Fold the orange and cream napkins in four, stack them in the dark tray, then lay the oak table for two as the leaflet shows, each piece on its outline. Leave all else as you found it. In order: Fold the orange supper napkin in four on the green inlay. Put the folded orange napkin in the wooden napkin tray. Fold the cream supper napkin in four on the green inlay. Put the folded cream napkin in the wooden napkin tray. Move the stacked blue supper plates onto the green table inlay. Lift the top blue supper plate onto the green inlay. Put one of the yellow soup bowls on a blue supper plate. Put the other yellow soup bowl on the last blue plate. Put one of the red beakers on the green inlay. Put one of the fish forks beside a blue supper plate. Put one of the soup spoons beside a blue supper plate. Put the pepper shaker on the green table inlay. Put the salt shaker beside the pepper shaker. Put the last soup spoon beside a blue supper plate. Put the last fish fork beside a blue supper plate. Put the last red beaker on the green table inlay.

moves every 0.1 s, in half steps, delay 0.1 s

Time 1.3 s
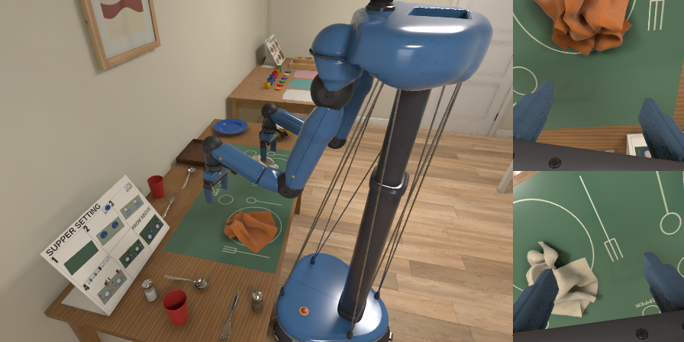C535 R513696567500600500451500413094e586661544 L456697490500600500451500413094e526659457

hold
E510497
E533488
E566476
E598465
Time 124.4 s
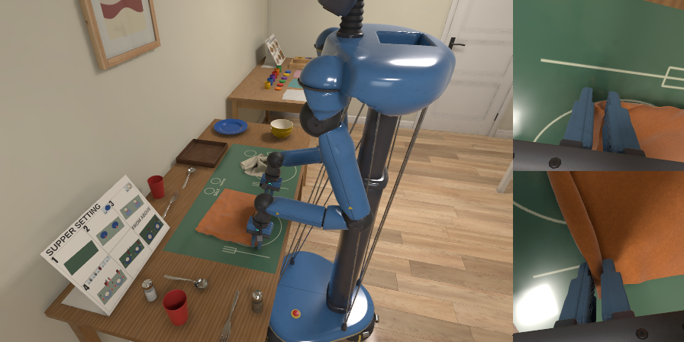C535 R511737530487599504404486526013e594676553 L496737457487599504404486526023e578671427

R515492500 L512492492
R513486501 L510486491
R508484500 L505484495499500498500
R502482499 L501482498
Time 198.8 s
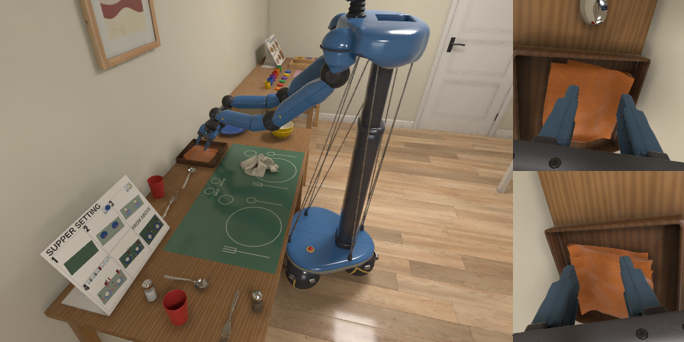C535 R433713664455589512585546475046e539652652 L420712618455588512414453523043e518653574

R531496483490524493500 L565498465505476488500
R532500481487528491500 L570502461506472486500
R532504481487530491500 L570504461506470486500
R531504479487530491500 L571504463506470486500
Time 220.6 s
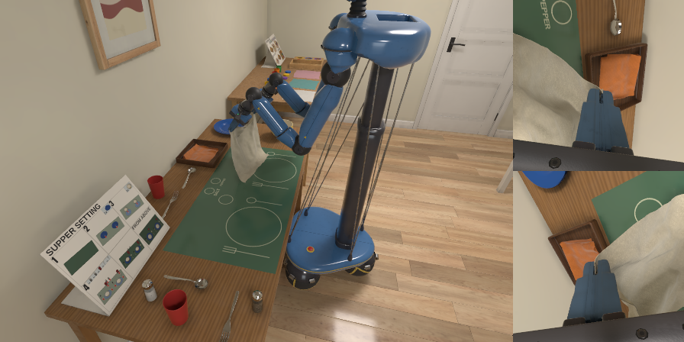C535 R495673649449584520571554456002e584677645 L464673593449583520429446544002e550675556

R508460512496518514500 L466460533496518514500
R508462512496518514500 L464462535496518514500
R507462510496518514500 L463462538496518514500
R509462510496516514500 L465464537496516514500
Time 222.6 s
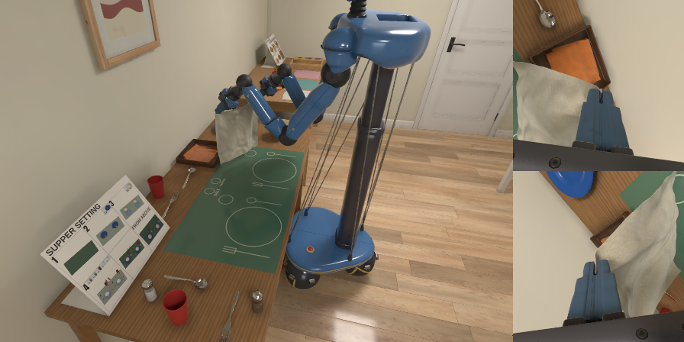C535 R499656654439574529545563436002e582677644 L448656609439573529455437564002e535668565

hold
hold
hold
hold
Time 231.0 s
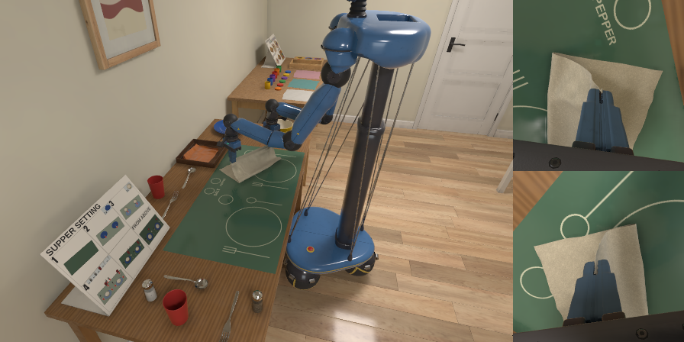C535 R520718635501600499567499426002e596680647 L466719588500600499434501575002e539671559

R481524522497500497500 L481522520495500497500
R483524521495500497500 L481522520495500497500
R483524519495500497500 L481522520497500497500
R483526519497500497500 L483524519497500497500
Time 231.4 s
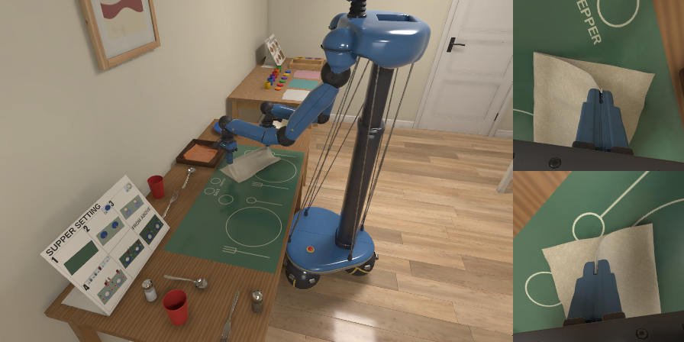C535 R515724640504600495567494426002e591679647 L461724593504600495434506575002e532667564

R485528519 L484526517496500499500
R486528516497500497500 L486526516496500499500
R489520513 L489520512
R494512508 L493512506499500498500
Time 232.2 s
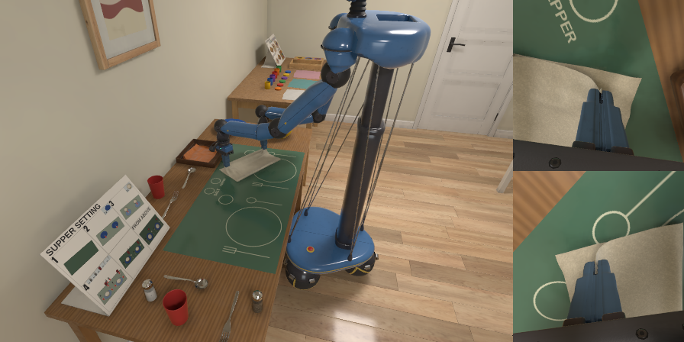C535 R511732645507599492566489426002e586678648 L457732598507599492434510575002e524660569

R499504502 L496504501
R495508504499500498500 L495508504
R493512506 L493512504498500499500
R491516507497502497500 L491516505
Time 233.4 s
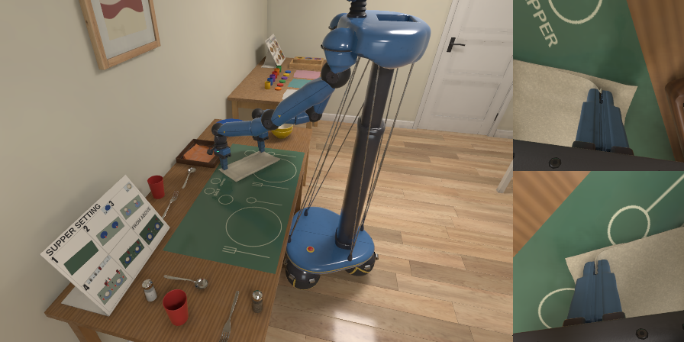C535 R507738647510599489566486426002e581677649 L454738600509599490434514574002e516651573

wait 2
R500498500500500500513 L498498501500500500514
R501496502501500502534 L497494503499500498534
R499492504 L495490505
R497490505500500500540 L495488505498500501540
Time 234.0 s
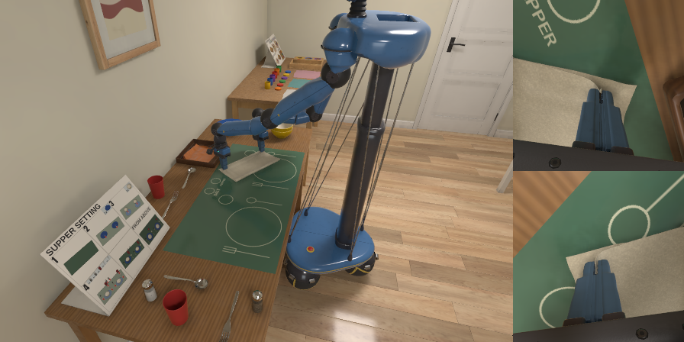C535 R507737648509599490566486426006e581677649 L453737600510599490434514574002e515650574

R495486504500500500532 L497484505498500501540
R497482503 L497482505500500500533
R498480501502500501500 L499482502502500501500
R498482501 L500484500503500503500
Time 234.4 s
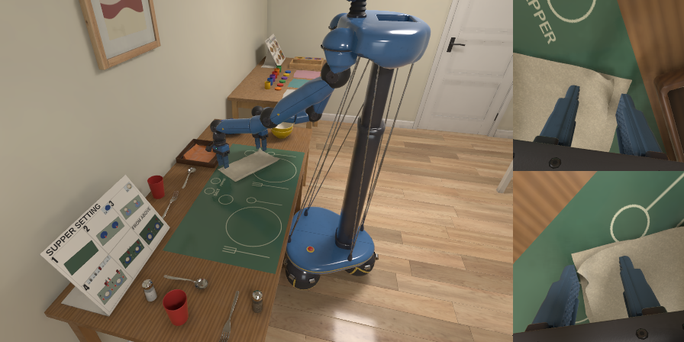C535 R506734649509599490566487426046e581677650 L452734601509599489434514574046e514649575

R500484500503500503500 L502484499503500503500
R500482500503500503500 L502482499502500501500
R502482499503500503500 L501482498502500501500
R502482499503500503503 L501482498503500503500
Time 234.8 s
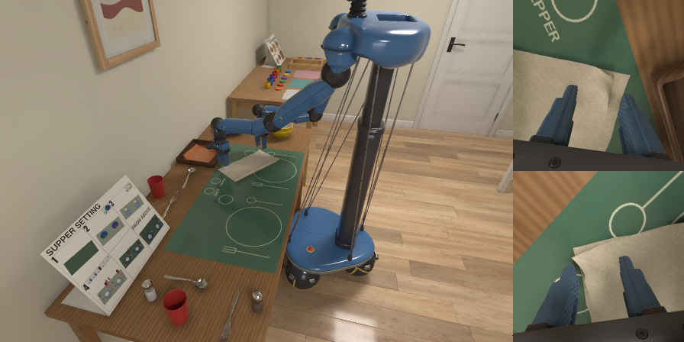C535 R506731649507599492566489425046e582677649 L452730601507599491434511574046e518654573

R503484497502500501500 L501484498503500503500
R503484495502500501500 L503486497502500501500
R503488497502500501500 L503488497502500501500
R503494497 L503492497
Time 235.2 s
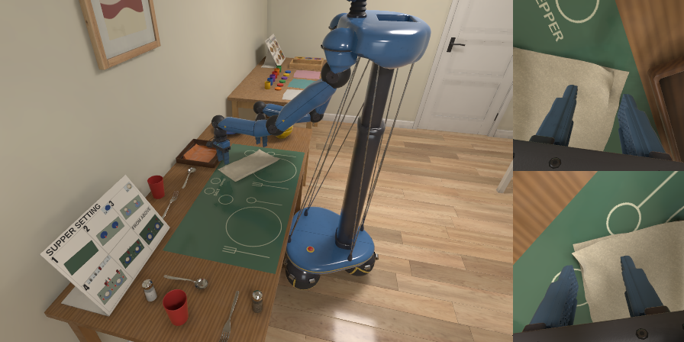C535 R507726648505600494566493425049e583677649 L453726601505600494434508575046e521657571

R501496498
R500498500
hold
hold
R496498501501494502500 L504498499501494502500
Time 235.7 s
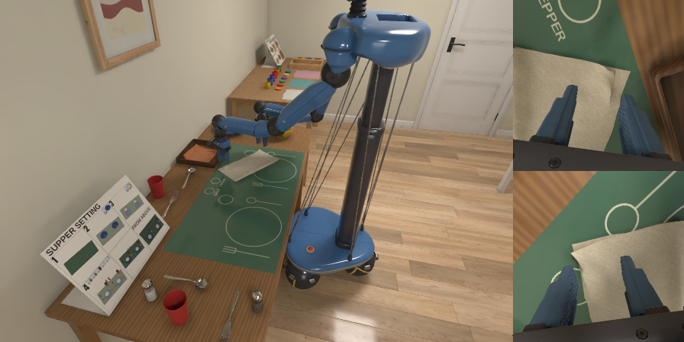C535 R507726648505600495566493425049e583677649 L453726601505600494434508575046e522658570

R494496502501488502500 L512496497501488502500
R488494501501482502500 L519496493502482501500
R484494502502474501500 L524494491502474501500
R482494501502470501500 L528494490501470502500
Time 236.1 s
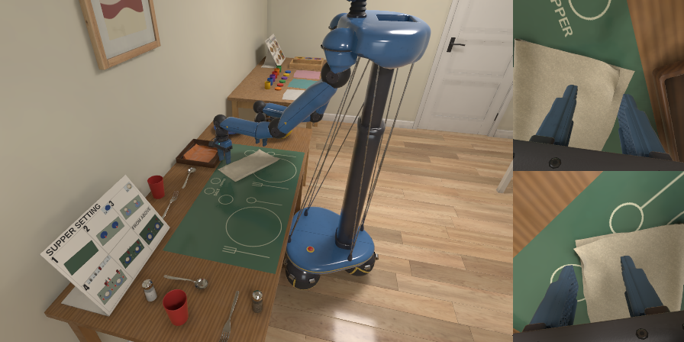C535 R505725648504600495572494431049e582677649 L455725600504600495428506569046e525661569

R481494499501468504500 L531494491501468502500
R479494498501468504500 L531496491501468502500
R480494497501468504497 L531496491501468504500
R480496495501468504497 L531496491503468503500
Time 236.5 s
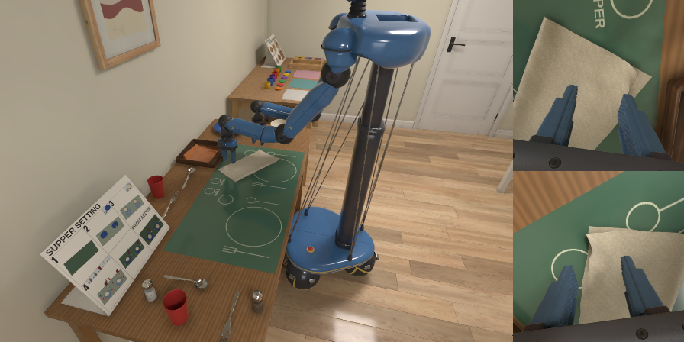C535 R501724648503600498587496451049e578676648 L462724598503600497413504549046e532666565

R479496493502468501500 L531498491502468501500
R479496493502468501500 L529498492501468502500
R479498493501468504500 L529498492501470502500
R477498492501468504500 L531500491502470501500
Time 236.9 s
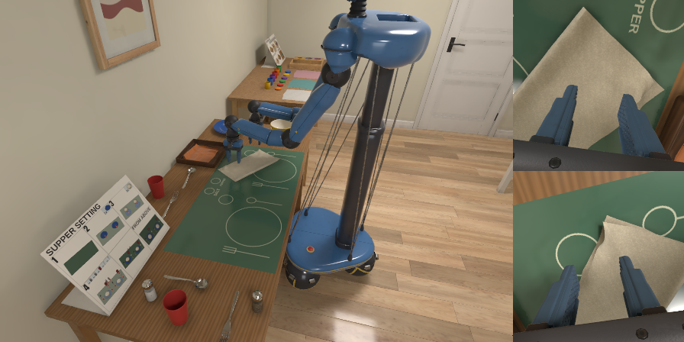C535 R496723647502600499597498474046e575675648 L468723596501600499403501526046e540671562

R479498491501468502500 L531500493502468501500
R480500489501468502500 L532500495501468502500
R480500487501468502500 L532502497500468500500
R479502485500468500500 L533502499499468498500
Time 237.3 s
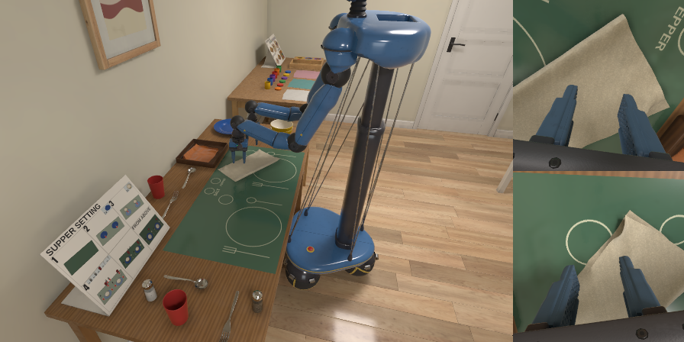C535 R491723645500600500600500499046e571673647 L475723594499600500400499502046e547674559

R479502483500468500500 L534502503499468498500
R478502479500468500500 L535504507500468500500
R477504477500468500500 L536506511500468500500
R476504476500468500500 L537504512500468500500
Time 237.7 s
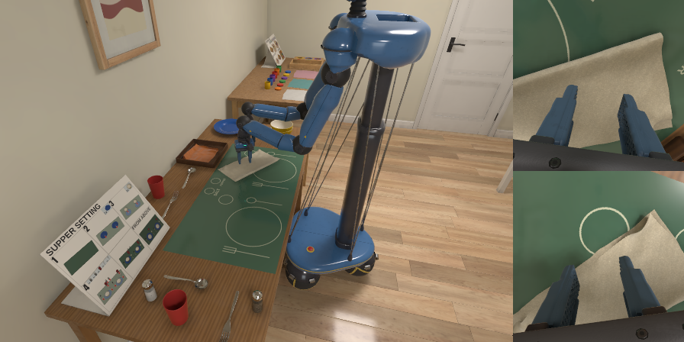C535 R486724641500600500597500524046e566671646 L483724595500600500403500476046e553676557

R478504473498470501500 L537504514500468500500
R478506473498470501500 L537506514500468500500
R477506471501468502500 L538508516500468500500
R477506469501468502500 L537508519500470500500
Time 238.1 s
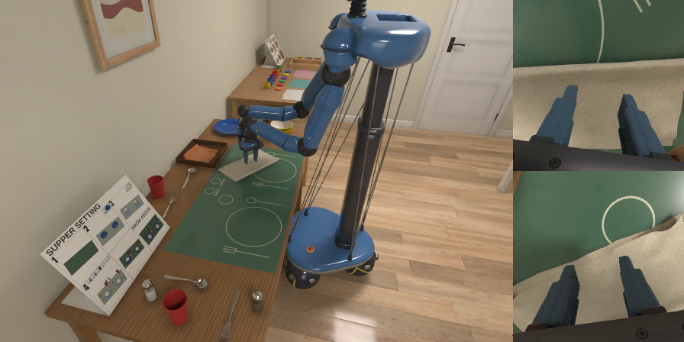C535 R481725635500600499588500547046e561668644 L491725598499600500412499453046e558678556

R477506471500472500500 L534506517502472499500
R486506479500480500500 L527506513502478499500
R490502486500486500500 L517504508499486498500
L507500504
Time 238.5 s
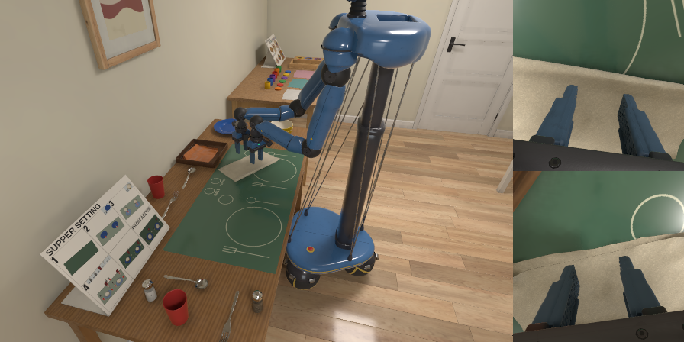C535 R477727630500600500577500563046e556665641 L498727601499600500423499436046e562679554

hold
hold
L500500500
R500502500
R498506501 L500506500
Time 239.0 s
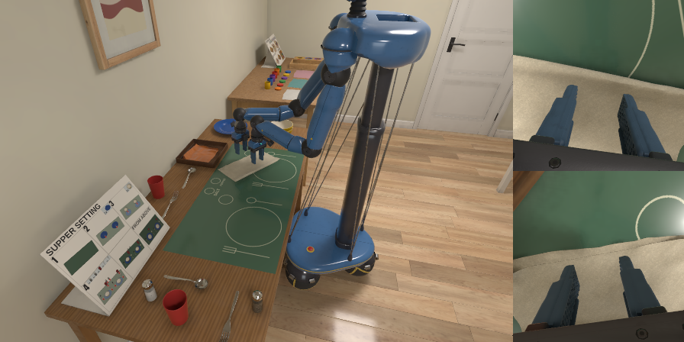C535 R476727628500600500575500566046e555665641 L499727602500600500425500433046e562679555

R497514503 L500514500
R495524505501500502500 L502526499
R493532506 L502534499
R493536506 L502536499
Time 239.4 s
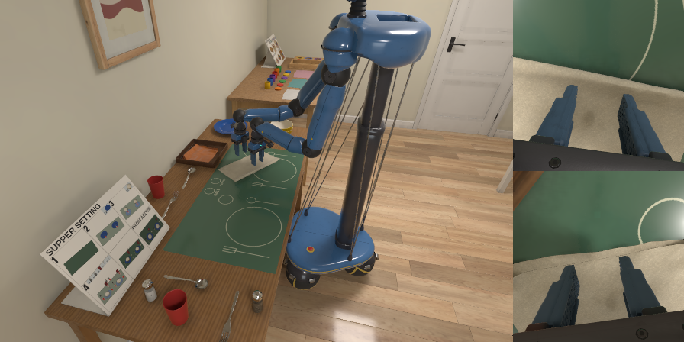C535 R475730629500600500575500566046e554664641 L499730602500600500425500433046e563679554

R493536506501500502500 L502534499502500501500
R493526506 L502526499
R497516503 L502518499
R499508502
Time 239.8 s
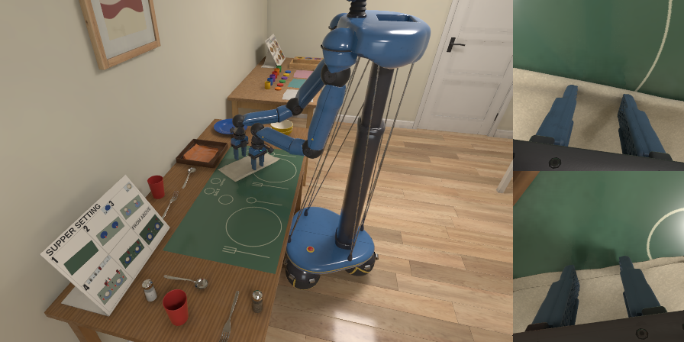C535 R474738630499600500575501566046e552663641 L500738602500600501425500433046e564679554

hold
hold
hold
R503502497502500499500 L500502500
R505508496 L500506500498502499500
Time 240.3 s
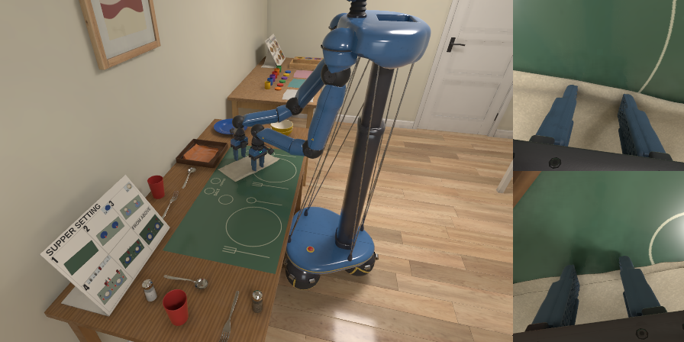C535 R473739631499600500575501566046e551662641 L500739602500600501425500433046e564679554

R503512497 L500508500
R501516498 L500508500500500500500
R502516499
L499502498
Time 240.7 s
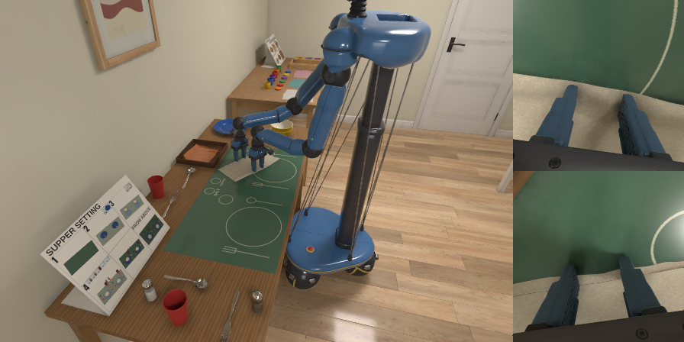C535 R474740630499600501575500566046e551662640 L500740602500600500425500434046e563679554

R502512499 L499504498
L498506501
R502510499
hold
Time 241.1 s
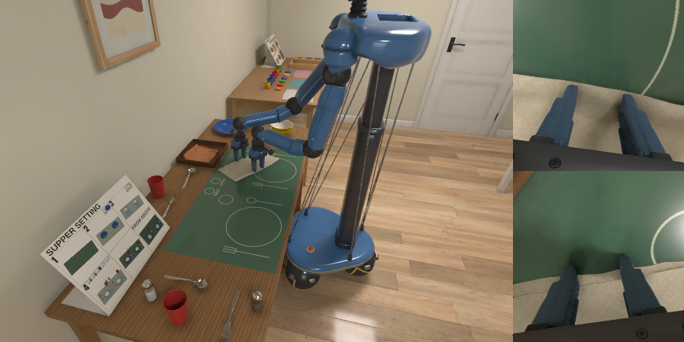C535 R474740630499600501575500566046e551662640 L500740602500600500425500434047e563679554

L498508499
hold
R502510499500500500490 L499506498500500500490
R502510499500500500490 L499506498500500500490
R502510499500500500490 L498506499499500498490
L500508500
L500508500498500501490
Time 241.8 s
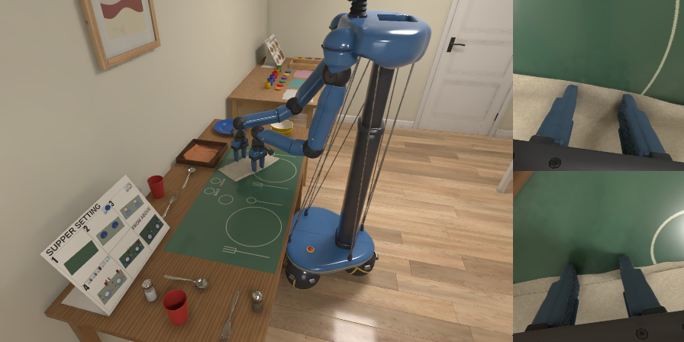C535 R474740630499600501575500567046e551662640 L500740602500600500425500434044e563679554

R502510501500502500492 L500508500500500500490
L499506498499500498494
L499508498499500498503
L499508498
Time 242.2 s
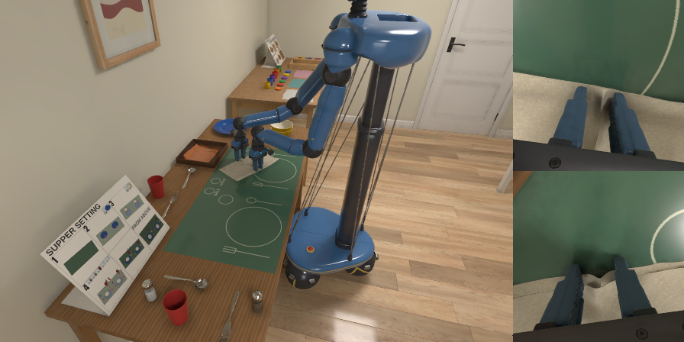C535 R474740630499600501575500566034e551662640 L500740602500600500425500434027e563679554

hold
R500510500500500500490 L499508498498500501490
R500510500500500500490 L499508498498500501490
R502510499500500500494 L499508498499500498490
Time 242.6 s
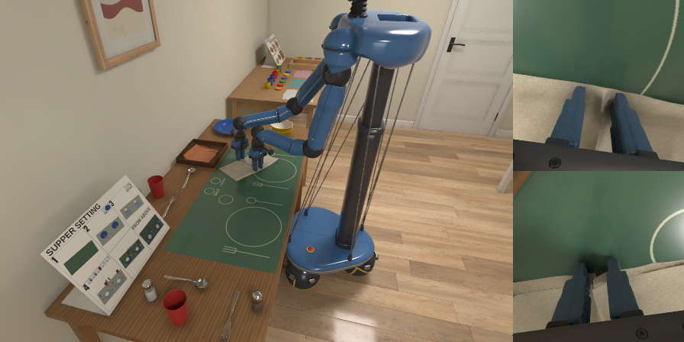C535 R474740630499600501575500566019e551662640 L500740602500600500425500434031e563679554

hold
hold
L502508499500500500490
L502506499500500500490
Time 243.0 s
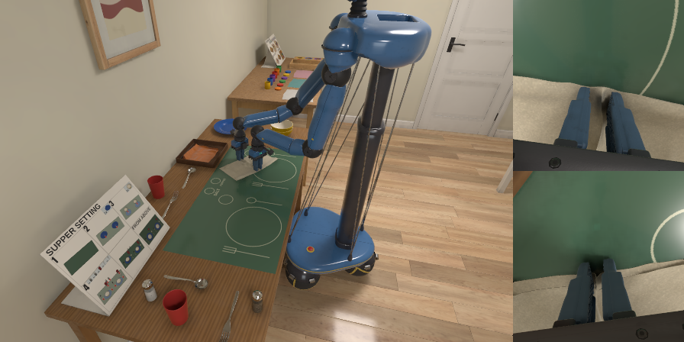C535 R474740630498600501575500566014e551662640 L500740602500600500425500434022e563679554

L499508498499500498490
hold
hold
L502506499498500501503
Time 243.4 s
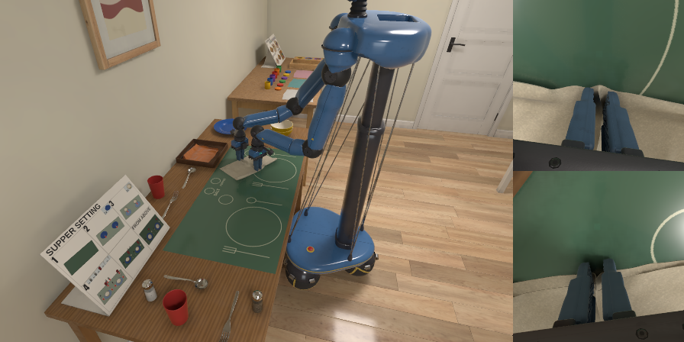C535 R474740630498600501575500566014e551662640 L500740602500600500425500434013e563679554

hold
R501512502501500498493 L500508500499500498494
R502510501499500498493 L499508498499500498493
R502510501500500500493 L499508498500500500493
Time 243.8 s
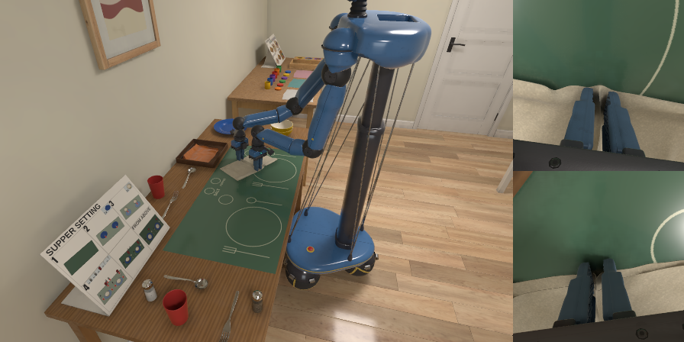C535 R474740630499600501575500566014e551662640 L500740602500600500425500434015e563679554

R501510502500500500495 L500506500500500500495
L502508499
hold
hold
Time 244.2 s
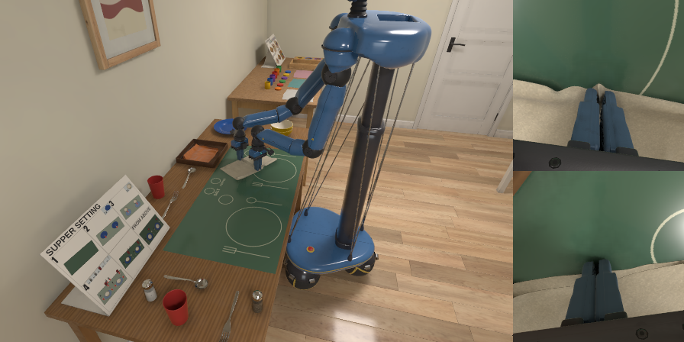C535 R474740630499600501575500566005e551662640 L500740602499600500425500434007e563679554

hold
hold
hold
L502508499499500498490
hold
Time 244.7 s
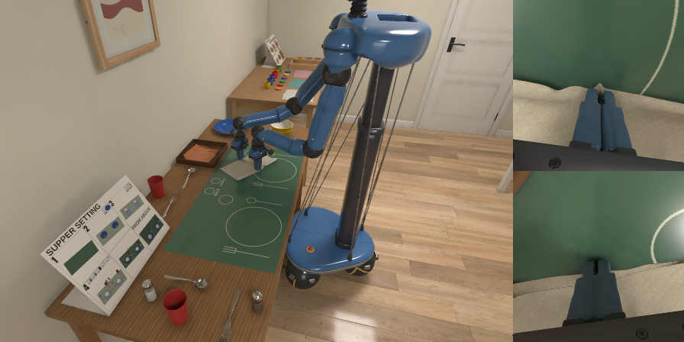C535 R474740630499600501575500566003e551662640 L500740602499600500425500434006e563679554

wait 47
R501508502
R501506502 L501506498499498498500
R501500502500498500500 L501500498499496498500
R501492502500496500500 L502490499499496498500
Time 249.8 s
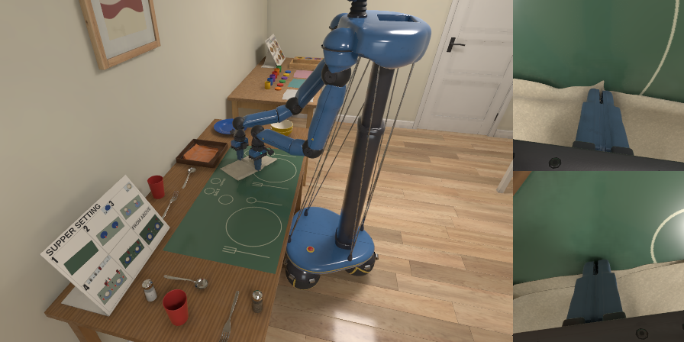C535 R474740630499600501575500566003e551662640 L500740602500600500425500434002e563679554

R501482502 L502480499
R500474500501498502500 L502474499500498500500
R500474500 L502474499501498502500
R498474501503500503500 L500474500
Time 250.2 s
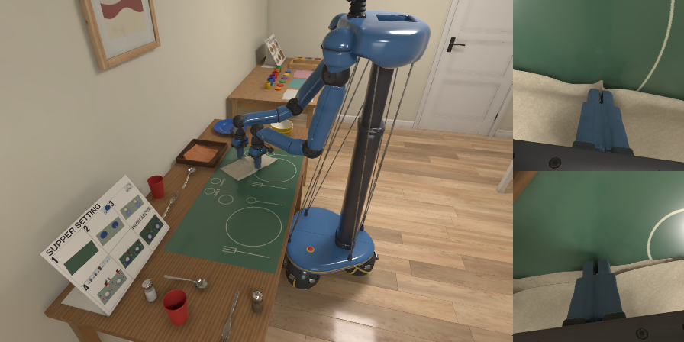C535 R474737630499600501573500568003e553663641 L500737602500600500427500432002e563679554

R499474502 L499474498499500502500
R500474500501500502500 L499474498
R500474500 L500474500501500502500
R500472500501500502500 L500474500
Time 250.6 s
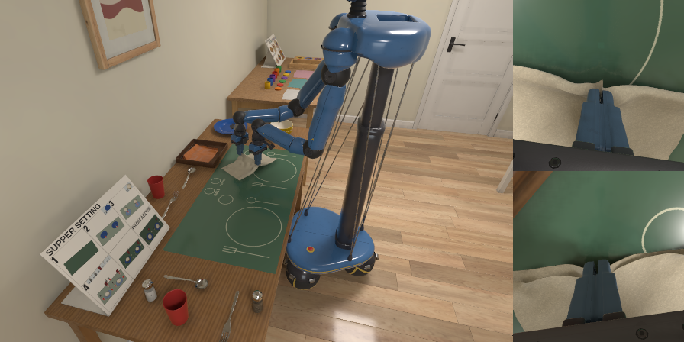C535 R474731630497600501573501568003e555664641 L500731602498600500427499432002e564679553

R500472500 L502474499501500502500
R502474499501500502500 L500474500
R502476499501500504500 L500476500501500502500
R500482500 L500482500
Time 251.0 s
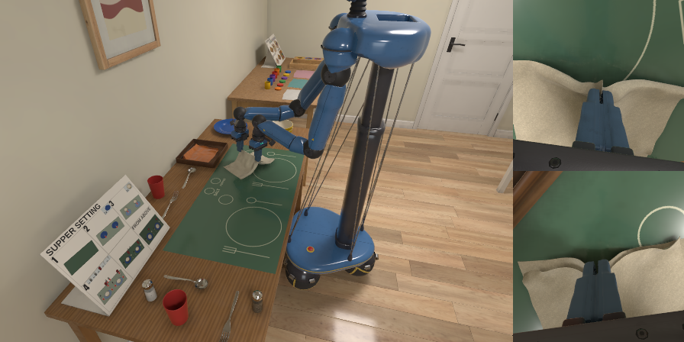C535 R474725630496600502573502568003e556665641 L500725602497600501427498432002e564679553

R500488500 L500490500
L500494500
hold
hold
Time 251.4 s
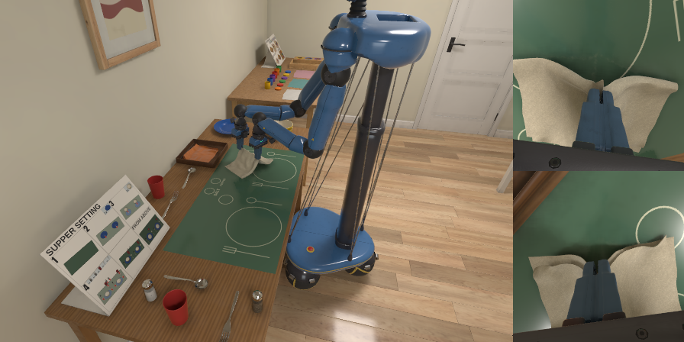C535 R474722630495600502573503568003e556666641 L500722602496600501427498432002e564679554

hold
R500492500 L500494500499500502500
R500484500501502502500 L500484500499502504500
R500470500502504506500 L500470500502502506500
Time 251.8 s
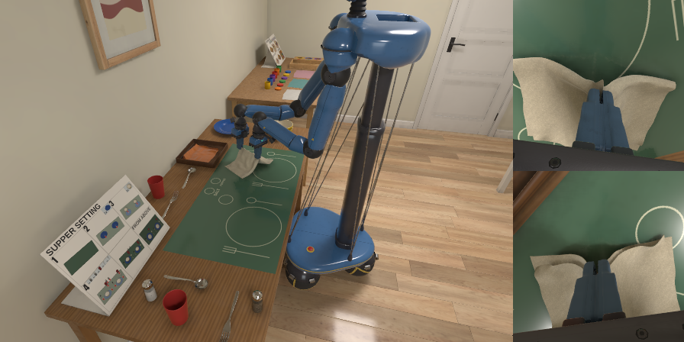C535 R474721630494600502573503568003e556666641 L499721602495600501427497432002e564679554

R501460502502504508500 L498460501502502508500
R501454502503504510500 L498456501502504508500
R501454502502504508500 L496454501501504510500
R499458504500504508500 L494456500501504510500
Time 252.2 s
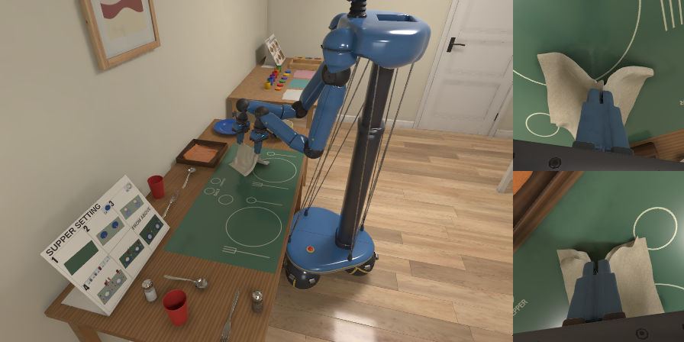C535 R474712630488599504575506566003e559667641 L499712602489599503425494434002e565679553

R499462504500504508500 L494462502503504510500
R499466504502504508500 L494468502503504510500
R499470504503504510500 L496472499500506508500
R499476504499510511500 L494476500498510509500
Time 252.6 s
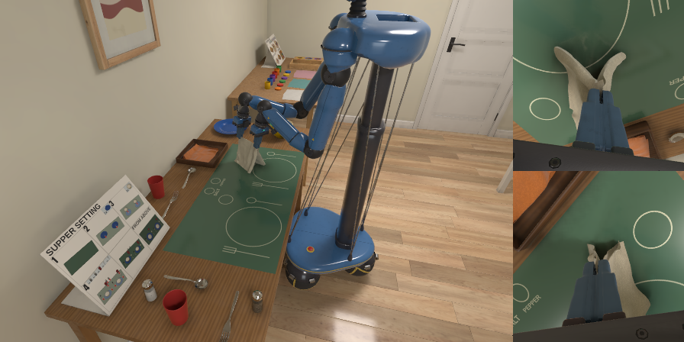C535 R474704631482598505577511563003e560668641 L498704602482598505424489436002e565679553

R500482506496516509500 L492480502494516510500
R500484506494520510500 L490482503493520510500
R498484507493522510500 L488482503494522510500
R498484509493522510500 L484484502495522512500
